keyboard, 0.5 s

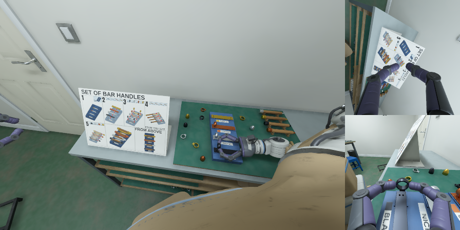R 207 530 274, -96 23 14, 14 0 99, 24, tips 0 -21 130, 0 20 130. L -439 282 204, 22 67 71, -33 -64 70, 14, tips 0 16 146, 0 -15 147. Base. Head -26 49. Camera 1412, 0 75 66, 100 0 0

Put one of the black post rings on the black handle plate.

R> f8 s1 x14 thumb 0 -3 1 index 0 5 2 L> x1
